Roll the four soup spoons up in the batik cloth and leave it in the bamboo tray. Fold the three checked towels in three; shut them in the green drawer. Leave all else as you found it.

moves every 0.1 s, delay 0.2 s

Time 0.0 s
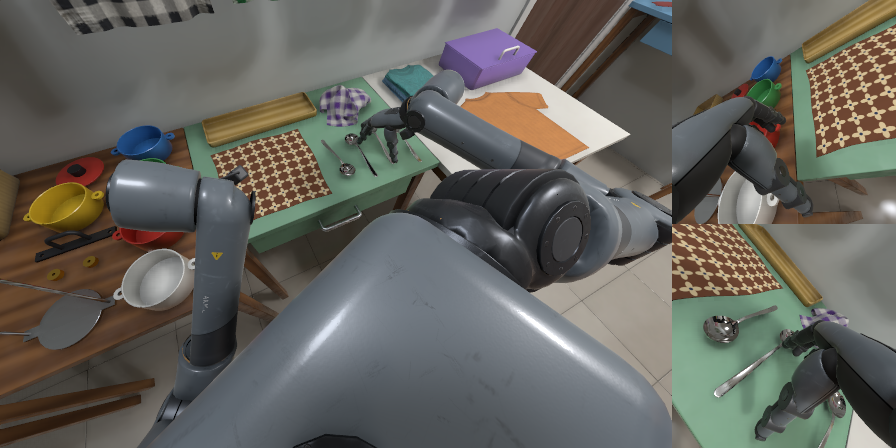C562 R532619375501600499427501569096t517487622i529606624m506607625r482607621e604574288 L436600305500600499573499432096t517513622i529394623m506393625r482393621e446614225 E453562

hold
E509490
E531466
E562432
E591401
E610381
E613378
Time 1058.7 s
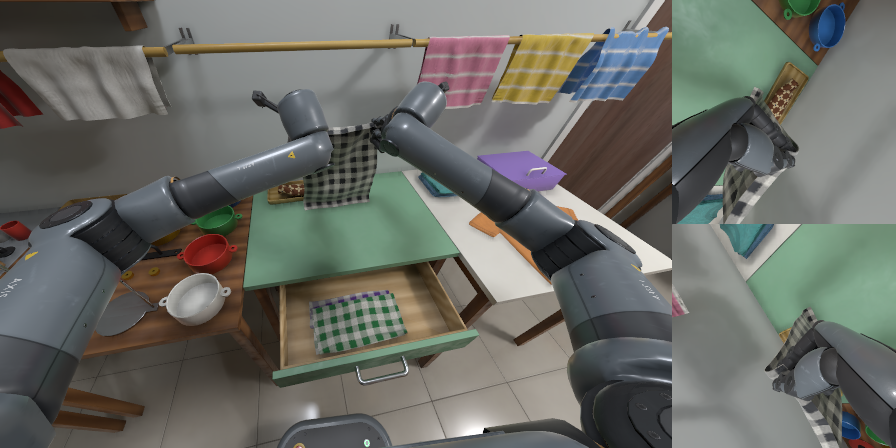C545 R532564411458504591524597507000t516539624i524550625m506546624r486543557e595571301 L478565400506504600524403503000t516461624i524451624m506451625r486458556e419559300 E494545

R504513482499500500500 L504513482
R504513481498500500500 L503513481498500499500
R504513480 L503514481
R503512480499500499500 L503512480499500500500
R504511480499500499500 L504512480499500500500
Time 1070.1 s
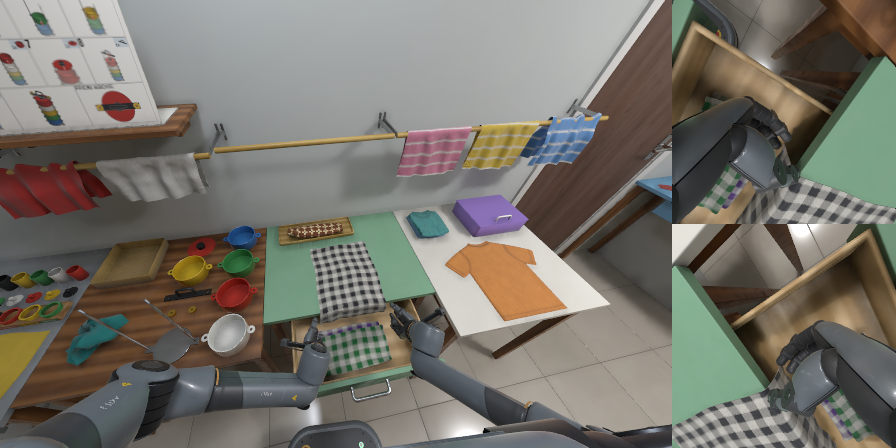C545 R557705341459535584530593476033t517522623i526572625m506572625r487541566e598613242 L481705326506535593518408533034t517478623i526428624m506428625r487460567e422613265 E494545

R502494503499507505500 L498495503501494496500
R502492504498510507500 L496492503501490493500
R503490506498513508500 L496490504501487491500
R503489506498515508500 L496489505502486491500
R504490505497515508500 L496490505502486491500
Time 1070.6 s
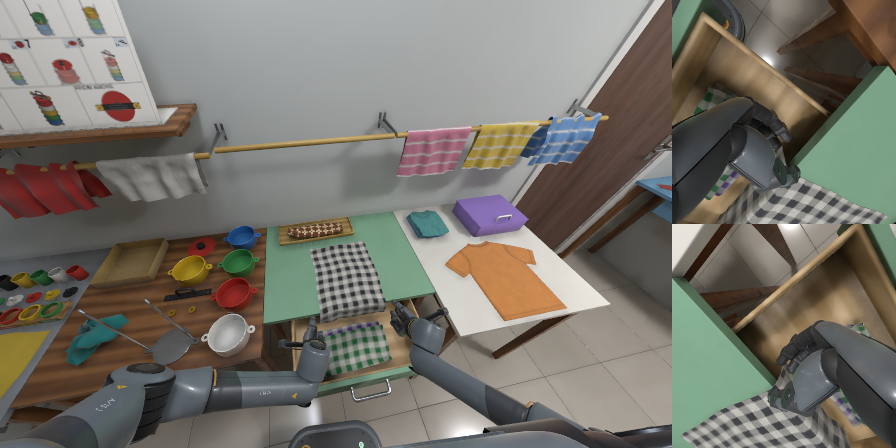C545 R558702343467533588519594472033t517522623i526572625m506572625r487541566e598613242 L480702327498534594507406534034t517478623i526428624m506428625r487460567e421613264 E494545

R504490506498514509500 L497490504501485491500
R503490506498514509500 L497490504501485491500
R502490505498515509500 L498490504502486490500
R503491505498515509500 L497490504502486490500
R503491504498514509500 L497491504502486491500
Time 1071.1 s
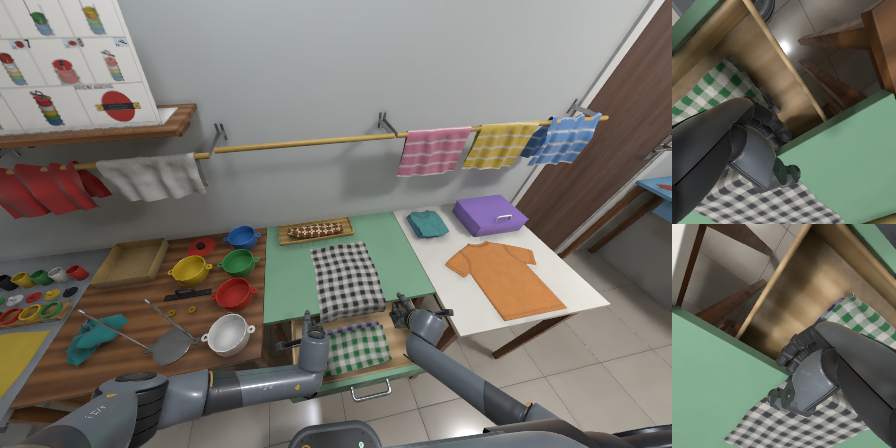C545 R560696346487533594495594466033t517522623i526572625m506572625r487541566e596614240 L477697330478533592482406530034t517478623i526428624m506428625r487460567e419614261 E494545

R502491504498514509500 L497491504502486491500
R502491505498515509500e489506495 L498491504502486491500
R502492504498515509500e488507495 L498492504502486491500
R502493503498514509500e489506496 L499493503502486490500
R502493504498514509500 L499493504502486490500
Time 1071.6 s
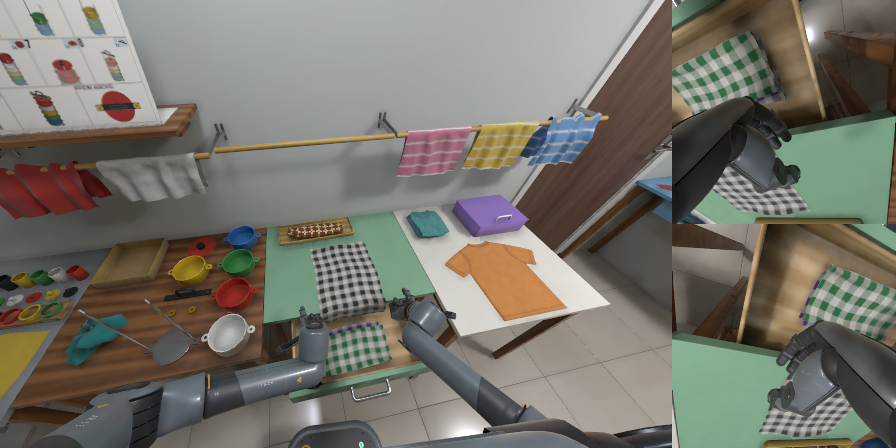C545 R561692348507536593469590468033t517522623i526572625m506572625r487541566e592617237 L475692332460536585459411519034t517478623i526428624m506428625r487460567e419616258 E494545

R501494504498515510500 L500493504502486491500
R500494503498515510500 L500493503502486491500
R500494503498514509500 L500494503502486490500
R500495503498514509500 L500495503501486490500
R500495503498514509500 L501495504501486490500
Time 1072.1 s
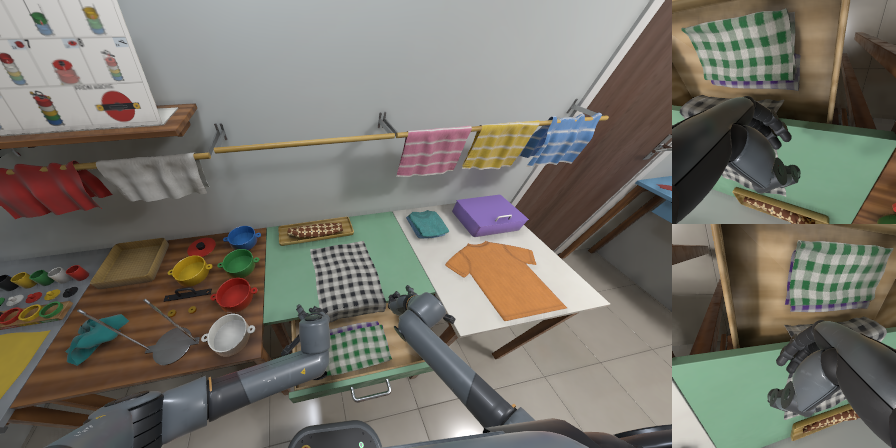C545 R562689350525542587446581476033t517522623i526572625m506572625r487541566e586620236 L474689333446541573441419502034t517478623i526428624m506428625r487460567e421618254 E494545

R500495503499514509500 L501496504502486490500
R500496503499514509500 L500497503502486491500
R499497503498515509500e482506500 L501496503502486491500
R498497503498515510500 L501496503502486490500
R498498502498514510500 L501498503502486490500
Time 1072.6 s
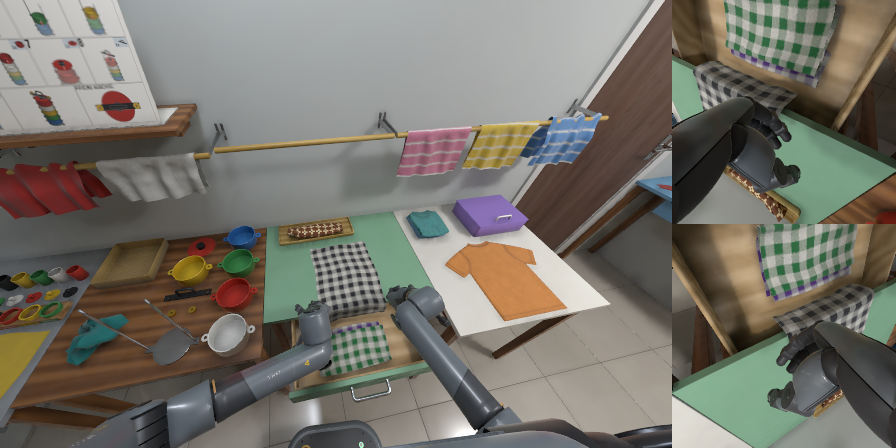C545 R563687351539550577429569491033t517522623i526572625m506572625r487541566e580622235 L474687335436550559429432482034t517478623i526428624m506428625r487460567e424620252 E494545

R498498502498514509500 L502498504502487491500
R498499503498514509500 L503498504502487491500
R497500503498514510500e489503504 L503499504501486490500
R497499503498514510500e496501505 L503499504501486490500
R496499503498514510500e500500506 L502499505502486490500
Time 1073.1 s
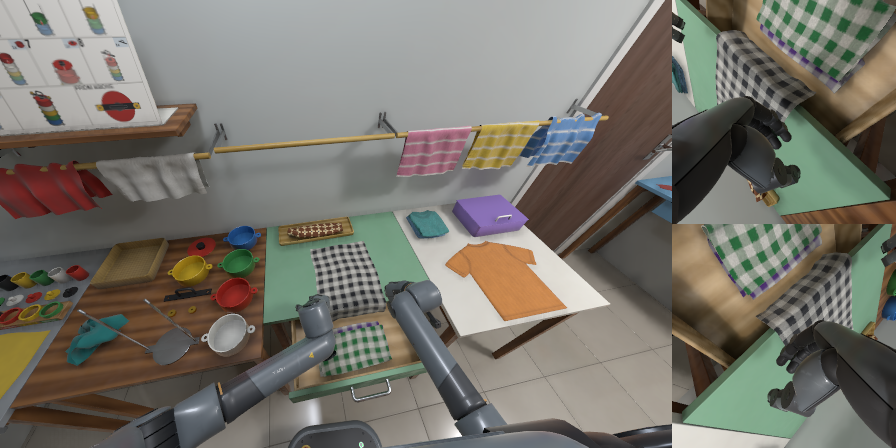C545 R562686352548561563417555510033t517522623i526572625m506572625r487541566e571625236 L475686336433561543426446461034t517478623i526428624m506428625r487460567e428621249 E494545

R496500503498514510500e501500506 L503500504502486490500
R495501502498514510500e501500506 L504501504502486490500
R495500503498514509500e502499506 L504500505502486490500
R495501504499514509500e501499506 L503500505502486491500e503499504
R495502503499514510500e500500506 L504502505502486490500e499498508
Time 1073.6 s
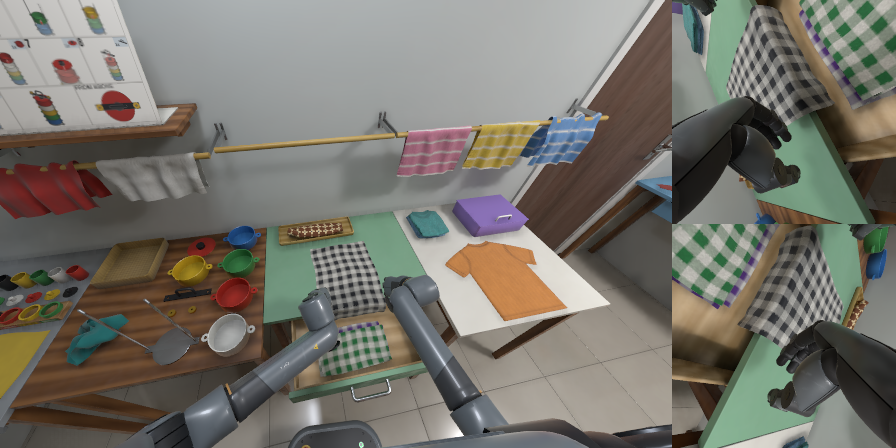C545 R559686353551572547414540532033t517522623i526572625m506572625r487541566e570625240 L477687338436572527430461439034t517478623i526428624m506428625r487460567e433623247 E494545

R495502503498514510500e495501505 L503502506502487490500e501499505
R494501504498513510500e495501506 L504502505502487490500e503499504
R494502504498513510500e498500506 L504502505502486490500e501498507
R494503504498514510500e500500506 L504502506502486490500e499497509
R494503505498514510500e501500507 L504503506501486490500e499497509
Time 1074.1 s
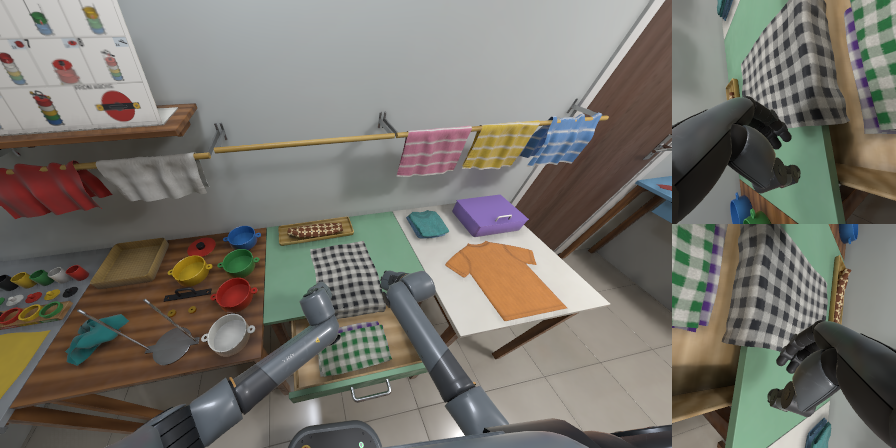C545 R557688355547582532419526553033t517522623i526572625m506572625r487541566e569625243 L479688340445582514443476421034t517478623i526428624m506428625r487460567e435623250 E494545

R494503505499514510500e501499507 L505503506501486490500e499497509
R493503504499514510500e501499506 L505503507502487490500e500497508
R493503504498513510500e500499507 L504503506502487490500e503499505
R493503505498513510500e500499507 L504503506502486490500e504499505
R493503505498514510500e500499507 L504504507502486490500e503498507
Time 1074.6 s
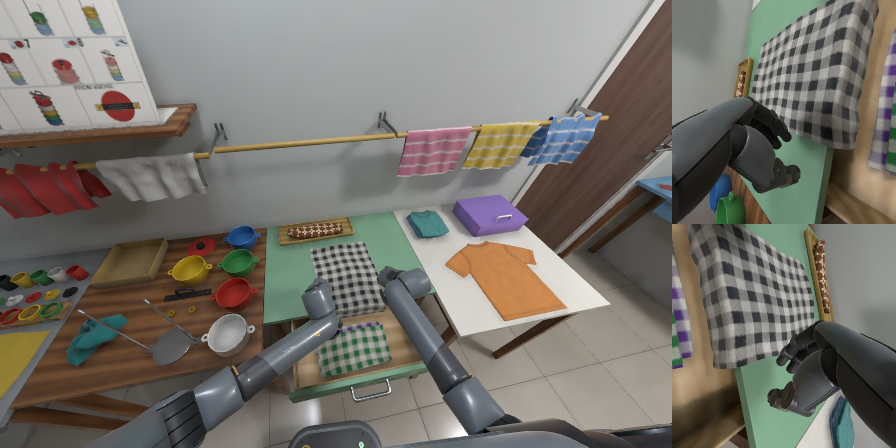C545 R553690357538591517433514573033t517522623i526572625m506572625r487541566e569625246 L482690344459591504462487408034t517478623i526428624m506428625r487460567e435621255 E494545

R493504505498514510500e500499507 L505504508502486490500e505499505
R493504506498513510500e500499507 L505503508501486490500
R493504506498513510500e499499507 L504503508501486490500
R494503506499514510500e495500506 L503504507502486490500
R493503506499514510500e494500506 L504504507502487490500
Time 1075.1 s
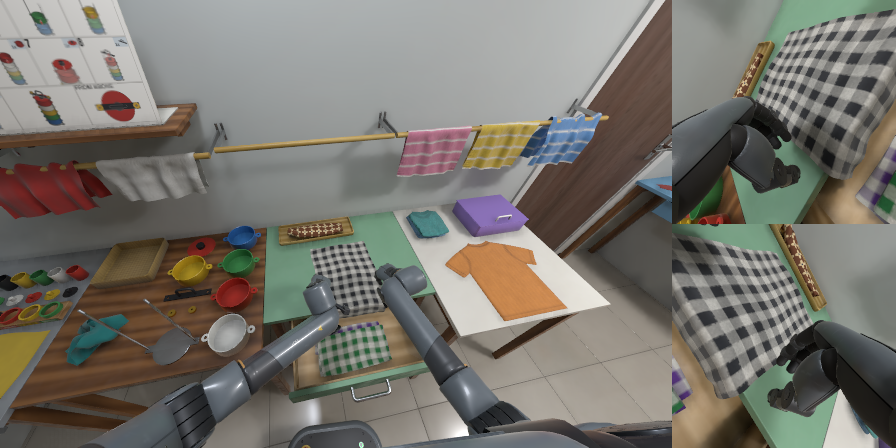C545 R549692359523597506452506587033t517522623i526572625m506572625r487541566e569624251 L485692347477597497487494401034t517478623i526428624m506428625r487460567e438621257 E494545

R493503506498513510500e497499507 L504503508502487490500
R494503506498512509500e500499507 L504502508502487491500e506499504
R495503506499511508500e502499507 L503503507502489493500e501497507
R496502504499508506500 L502502506501492494500e501498506
R497501503499506504500 L501502503501494496500e502499502
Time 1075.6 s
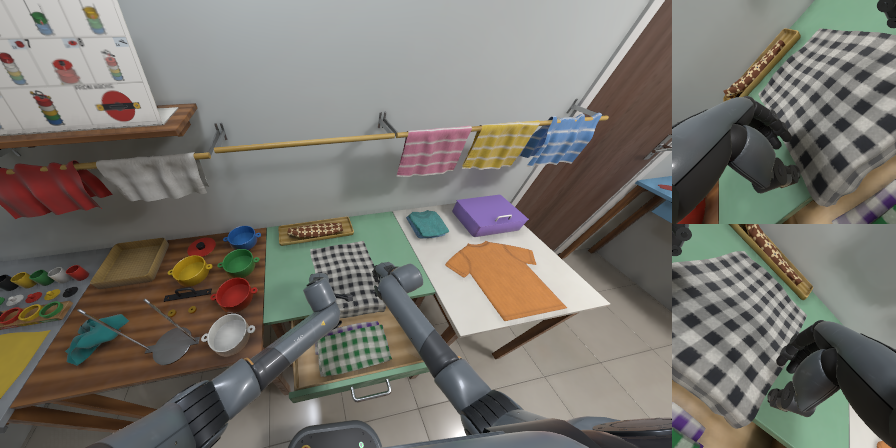C545 R545694363506600499474502597033t517522623i526572625m506572625r487541566e567624254 L488694352495600497511498401034t517478623i526428624m506428625r487460567e443621258 E494545

L501500501501497498500
hold
hold
hold
R500502500 L500502500
R499505500e506499502 L499505500
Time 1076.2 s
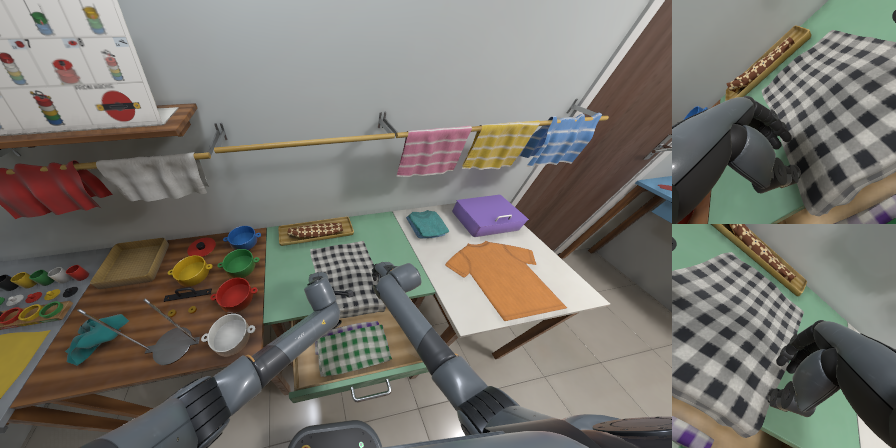C545 R544694364501600498481502598033t517522623i526572625m506572625r487541566e566624256 L488695353500600498519498402034t517478623i526428624m506428625r487460567e444620259 E494545

R498509499500500501500e507498504 L499508500
R500511499e505498503 L499511499
R500512499e501499503 L500512499
R500512499 L500511499
R499508499 L500508499
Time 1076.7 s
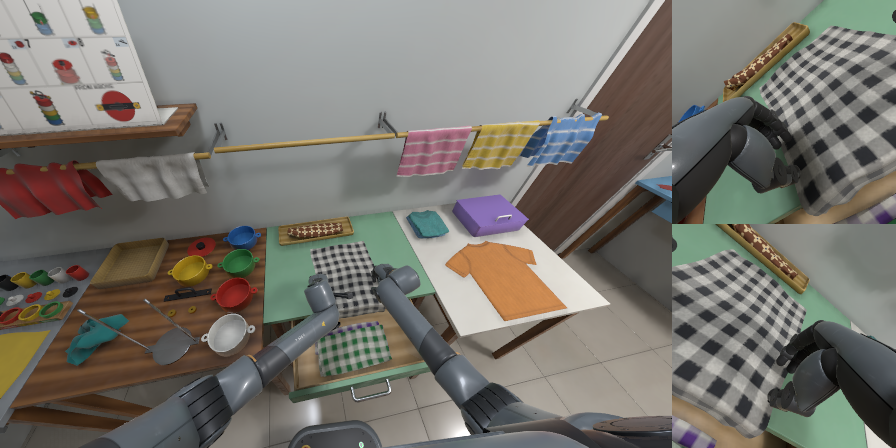C545 R544698363500600498481502598033t517522623i526572625m506572625r487541566e568623257 L488698353500600498518498402034t517478623i526428624m506428625r487460567e444620260 E494545

R499505499 L499505499
hold
L500501500
R500500500
hold
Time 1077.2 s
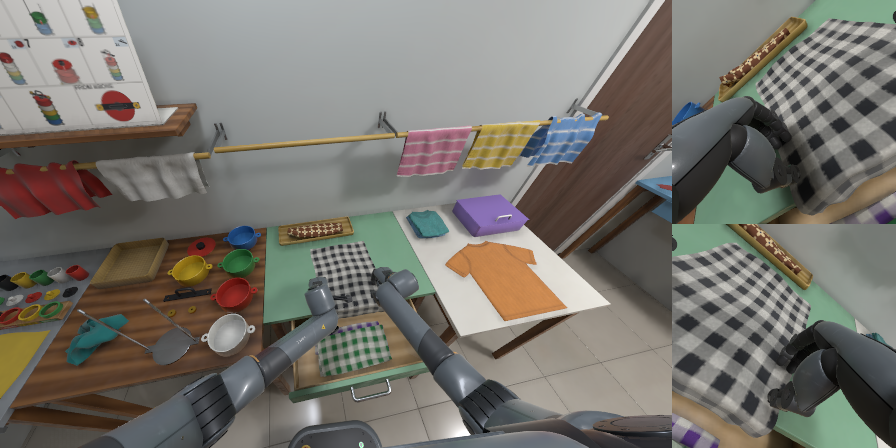C545 R543702363500600498481502598033t517522623i526572625m506572625r487541566e567623258 L488702352500600498518498402034t517478623i526428624m506428625r487460567e446620260 E494545

hold
R500501500 L500501500
R500503500 L500503500
R500505500 L500505500
R500505500 L500505500
R500505499 L500505499
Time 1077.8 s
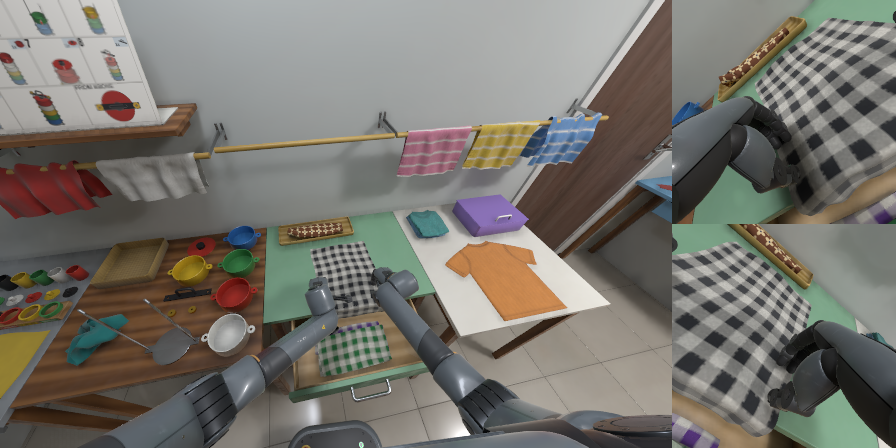C545 R544703363500600498481502598033t517522623i526572625m506572625r487541566e567623258 L488703352500600498518498402034t517478623i526428624m506428625r487460567e446619261 E494545

R500506499 L499506499
hold
Rm500502501 L499505500t500500501i500500501
hold
hold
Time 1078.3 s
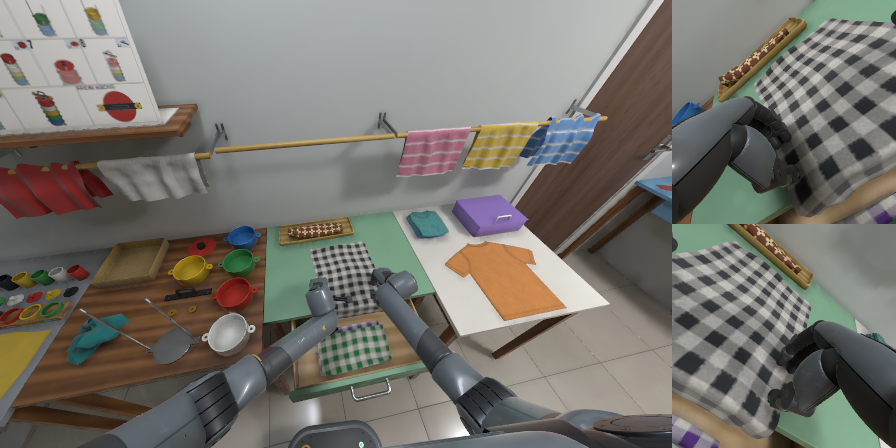C545 R544703364500600499481501598033t517522623i526572625m506571624r487541566e567623260 L488703353500600499518499402033t517478623i526428624m506428624r487460567e447619262 E494545

Lt501501500i500499500
Rm500503501
Rm500502501 Lt501499500i500501500
Rt500503500i500499500m500500501 L499505499t501497500i500502500m500501500
R500506498t501508499i500496499m500497499r500500498 L499506498t501492499i500504500m500503500r500499498
R501506497t501516496i499492498m500493498r500500497 L499506498t501486497i499507499m500506499r500500497
R501506496t502524493i499488497m500489496r500500497 L499505497t502480494i499510497m500509497r500500497
Rt502520494i499490498m500490497r500500497 L499505497t502481494i499511497m500510497r500500497
R501504497i499493499r500500497 L499505497t501489497m500506498r500500497
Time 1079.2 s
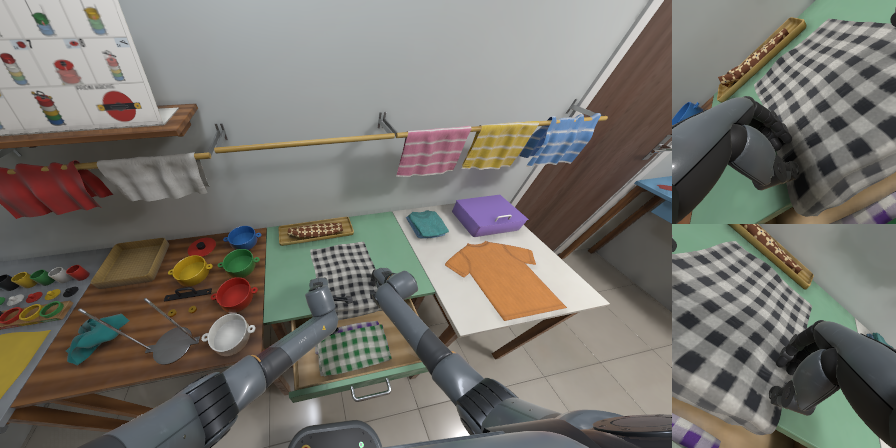C545 R543703363500600499481501598022t517529622i525568624m506568623r487541565e567623259 L488703353500600499518499402023t517471623i525432624m506431624r487460565e447619261 E494545

R501504496t501506499i500495500m500495500r500500497 L500504497t500493498i500505499m500505499r500500497
R502505496t500503500r500500497 L500504496t500496499i500504500r500500497
R502506496t500504499i500494499m500496500 L499505496t500495499i500506500m500503500
R502507496t500502500i500495499m500497500r500501497 L499506497t500497500r500499497
Rt500498502i500497500m500499501 Lt500499501i500504500m500500501
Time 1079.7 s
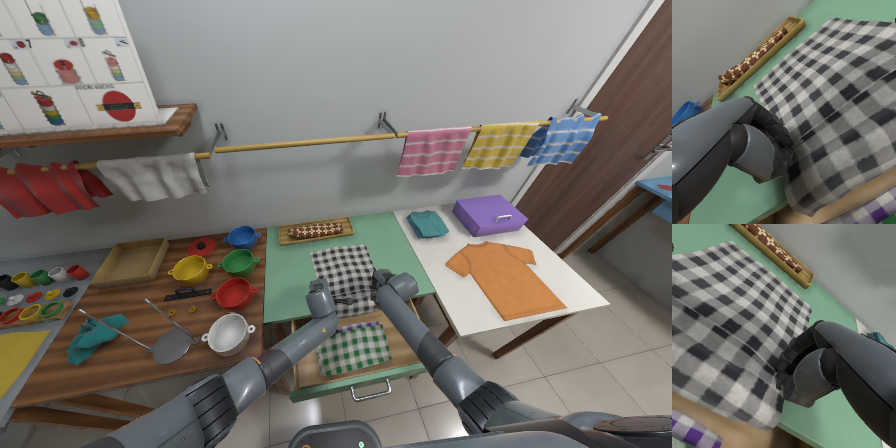C545 R544704362500600499481501598000t518545618i525559623m506557621r487541560e567623258 L489704352500600499518499402000t518455619i525440622m506442621r487460560e447620260 E494545

Rt500496502i500498500m500501501 Lt500502501i500503500m500499501
Rt499495502i500499500m500501501r500501499 L498506498t499504502i500502500m500499502r500499499
R502506497t499495502i500500501m500502501r500501500 Lt499505502i500501500m500498502
Rt499494502i500501501r500500502 Lt500505502r500499501
Rt499494502m500502501r500499503 Lr500500503
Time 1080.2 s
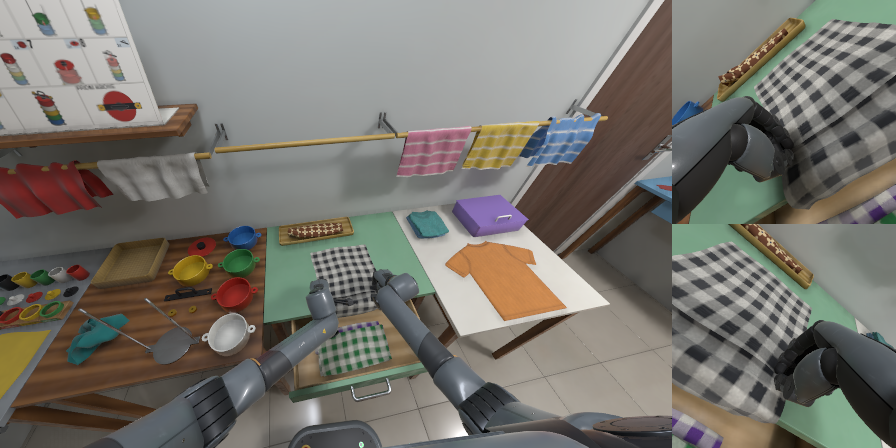C545 R544704362500600499481500598000t518542620i524557623m506557622r487542557e567623258 L489704351501600500518499402000t518457621i525442624m506442623r487458557e446620260 E494545

Rr500499504 Lt500503501i500499501r500501504
Ri500502501r500499504 Lt499503501m500498501r500501504
R501507498t500495502 Lt499504501r500501503
Rm500502502r500499502 Lr500501502
Rr500500502 Lr500500502
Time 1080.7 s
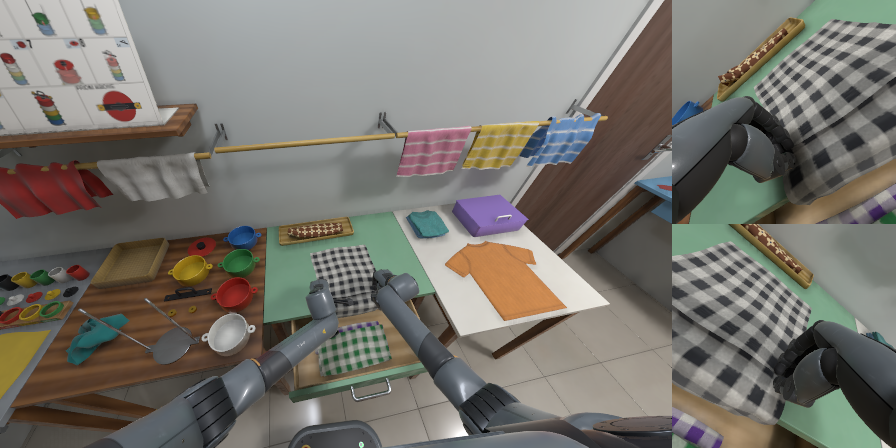C545 R544703362500600499481501598002t517539622i524557624m506558623r487541561e567623258 L489704351501600499518499402003t517461622i525442624m506441624r487459561e446620260 E494545

Rr500500502 Lr500500502
Rt499496501m500501501
hold
Rr500500501 Lr500500501
Rt500499500i500499500m500499500 Lt500498500i500501500m500501500
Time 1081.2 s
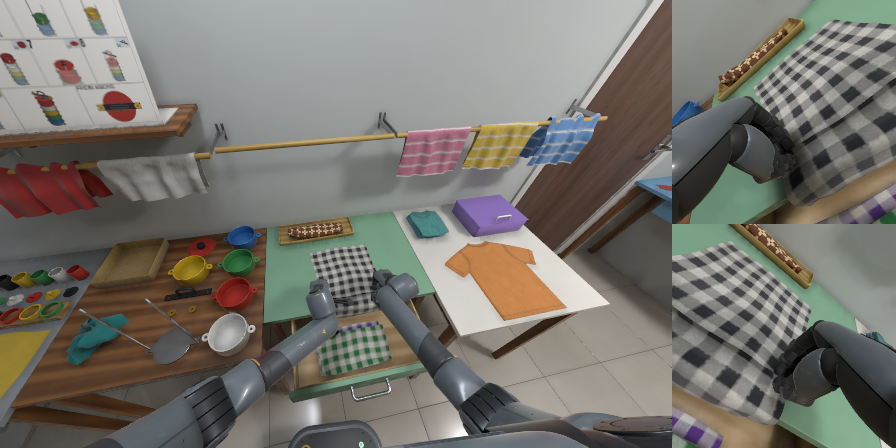C545 R544703362500600499481501598002t518539622i524557624m506557624r487541564e567623258 L489704351501600499518499402005t517463623i525442624m506441624r487459564e446620260 E494545

R502506498t501508498i500496499m500496499r500500499 L498505499t501490497i500505498m500504498r500500499
Rt502516494i499492497m500492497r500500497 Lt502481493i499509497m500508496r500500497
R501505498t502520492i499490496m500491496 Lt503480491i499510496m500509496
Rt502518492i499490496r500500497 L499504499r500500497
R501504499r500500497 Lr500500497
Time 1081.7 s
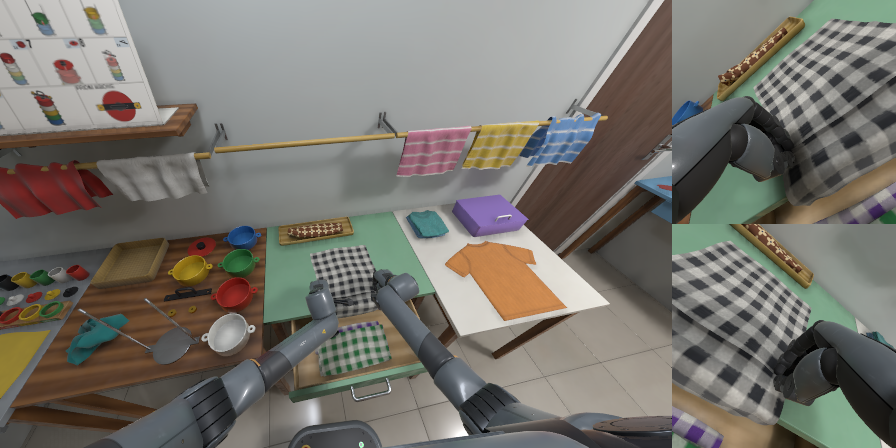C545 R544703362500600499481501598000t518542621i524556623m506554623r487541564e567623257 L489704351501600499518499402000t517458622i524444623m506445622r487459564e446620260 E494545

Ri499489496m500492496 Lt503482492i499510497
Rr500501497 Lm500506498r500499497
Rt502517492 Lt503481491i499511496
R502505499r500501498 Lm500507497r500499498
Rr500501498 Lr500499498
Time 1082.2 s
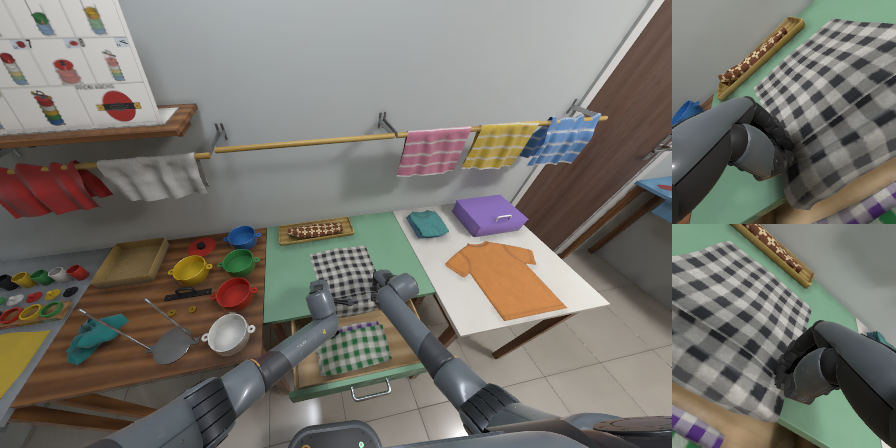C545 R544703362500600499481501598000t517544621i524555623m506554622r487541559e567624257 L489704351500600499518499402000t517458622i524444624m506446622r487459559e446620259 E494545

hold
hold
R502502499 L498501500
R502498499 L498498500
R501494500 L499493501
R501489500m500491496 L500488500
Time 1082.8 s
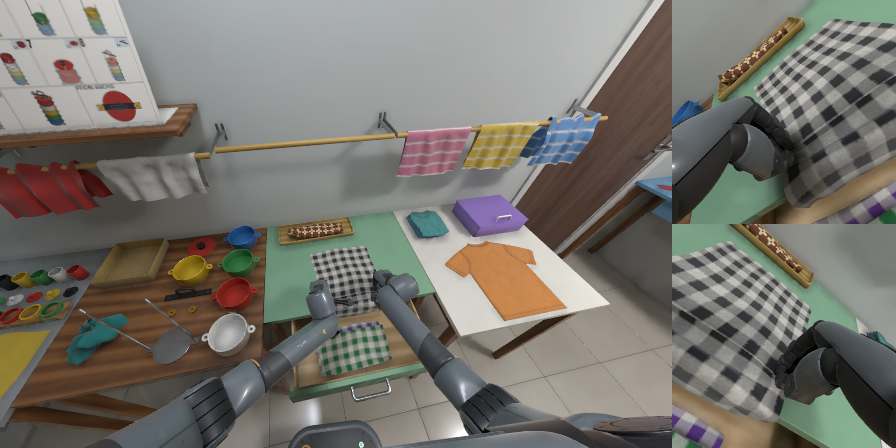C545 R544703361500600499481501598000t517544621i524554623m506554622r486543556e567624257 L488703351500600499518499402000t517458622i524444623m506447622r486457556e446620259 E494545

R501486500 L500486500
R501486500 L499486500
R500487500 L499487500
R500488500i499490496 L500488501
R500491501 L500491501e495499502
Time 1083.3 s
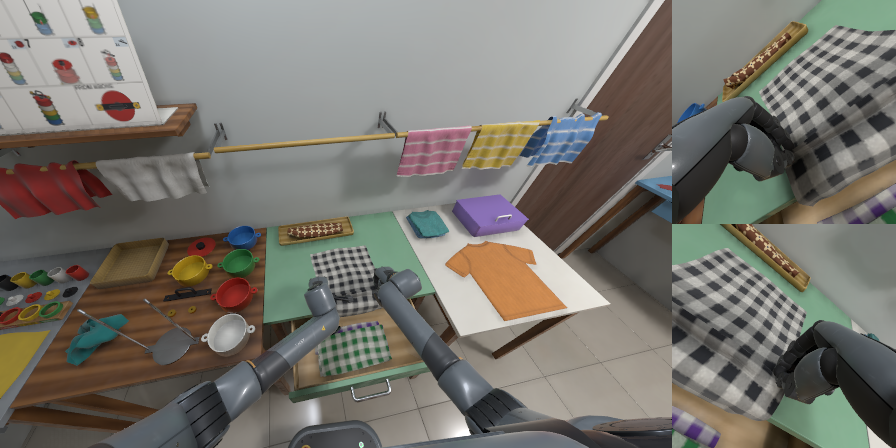C545 R544697361500600498481502598000t517546620i524554623m506553623r486543556e569624255 L488698351500600499518498402000t517458622i524444623m506447622r486457556e444621257 E494545

R500494501 L500494500e494498504
Le496498503
L500499500
hold
hold
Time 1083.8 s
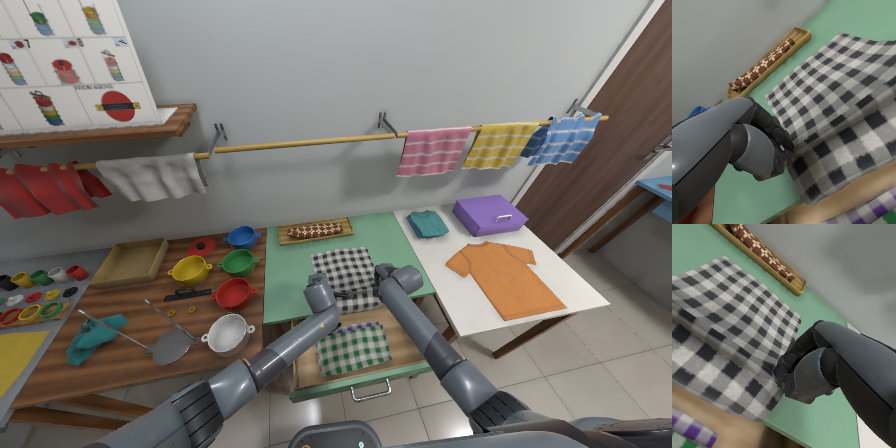C545 R544693361500600498481502598000t517546620i524554623m506553623r486543556e570623254 L488693351500600498518498402000t517458622i524444623m506447622r486457556e441621258 E494545

hold
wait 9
R500499500
hold
Rt503516493
hold
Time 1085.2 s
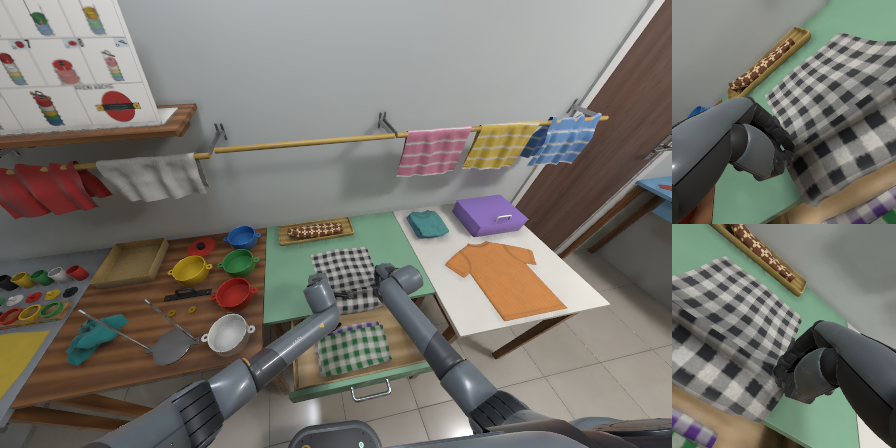C545 R544693361500600498481502598000t517546620i524554623m506553623r486543556e570623254 L488693351500600498518498402000t517458622i524444623m506447622r486457556e441621258 E494545

hold
hold
Ri499489496m500491496
hold
hold
Rt503517492m500491495
Ri499489495
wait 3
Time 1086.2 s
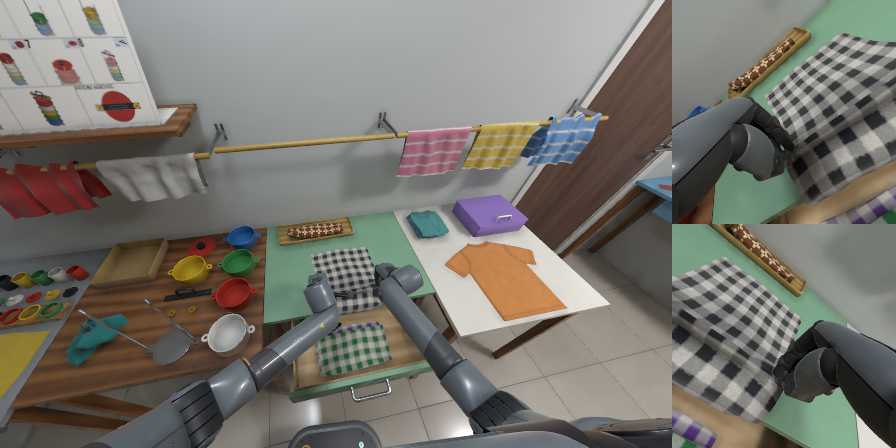C545 R544693361500600498481502598000t518546621i524554624m506552623r486543556e570623254 L488693351500600498518498402000t517458622i524444623m506447622r486457556e441621258 E494545

hold
hold
hold
R499494501 L499494501
R500488502 L499488503e492498505
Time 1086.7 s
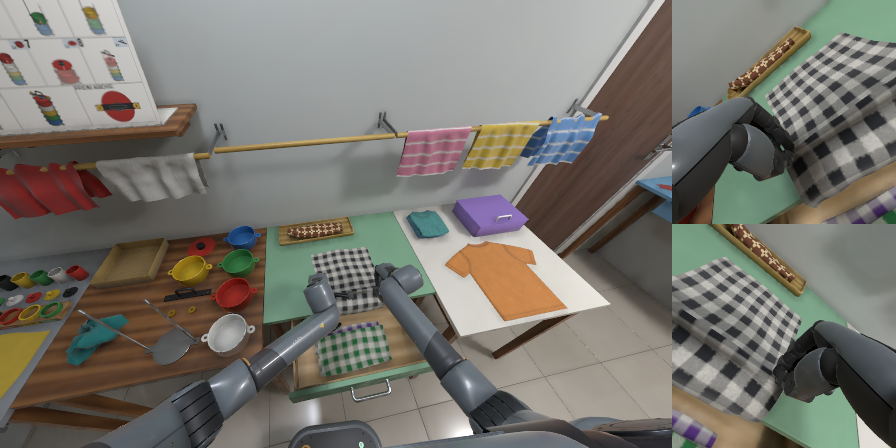C545 R544693361500600498481502598000t518546621i524554624m506551622r486543556e570623254 L488693351500600498518498402000t517458622i524444623m506447622r486457556e441621258 E494545

R500481504 L499481505e486495509
R500476506 L498476506e485494511
R500472506 L498473505e488494508
R500473504 L498473505e492496505
R500472504 L499472505e495497505
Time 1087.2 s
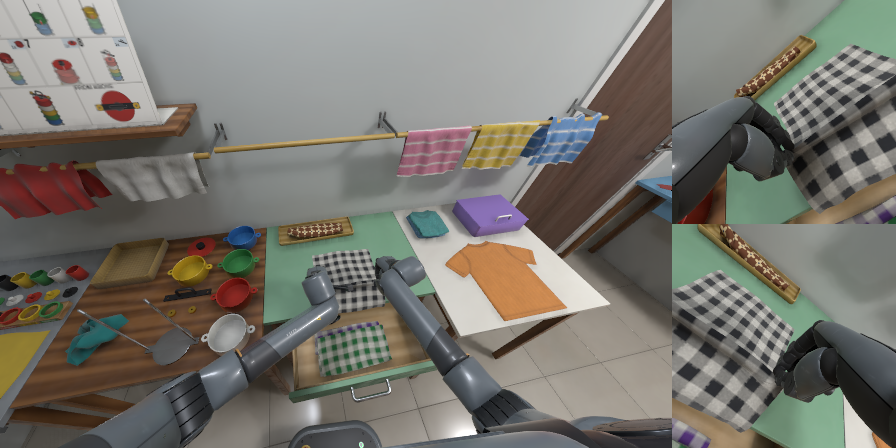C545 R544684363500600498481502598000t518546621i524555624m506552623r486543556e572623254 L487684353500600499518499402000t517458622i524444624m506447622r486457556e436619261 E494545

R500473504 L499473504
R500473504 L499473503
R500473503 L498473502
R499472502 L498472502
R499472501 L499472502
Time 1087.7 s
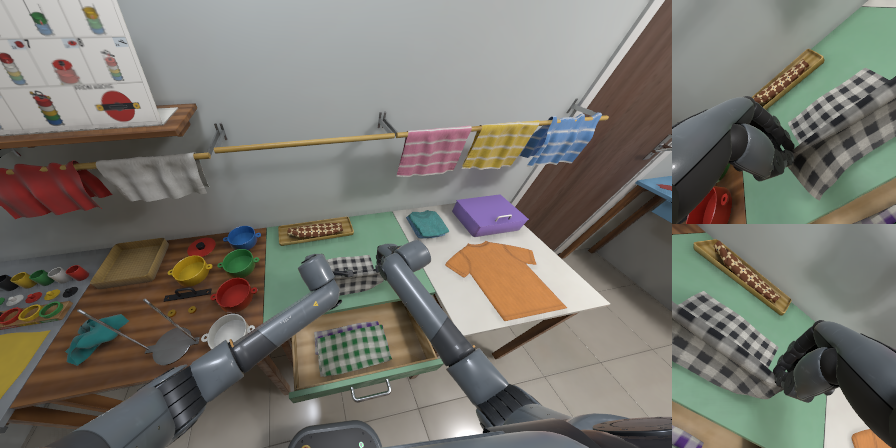C545 R543669366500600498482502598000t518546621i524555624m506552623r486543556e574622256 L487669355500600499518499402000t517458622i524444624m506447622r486457556e433617263 E494545

R500472501 L499472502
R500472501 L499473501
R499473501 L499473501e497496507
R499473501 L499473500e497495508
R499473498 L498473498
